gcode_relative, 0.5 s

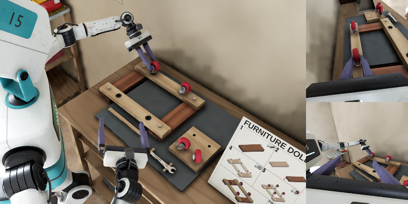R 353 -68 255, 15 99 -7, 94 -16 -29, 128. L 605 384 88, 33 -62 -71, -88 -47 0, 28. Base. Camera 250 -740 1076, 21 66 -73, 96 -29 1

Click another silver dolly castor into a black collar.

T2 G91 G1 X0.4 Y-0.9 Z-19.1 A0.0 B0.0 C0.0 S0.0
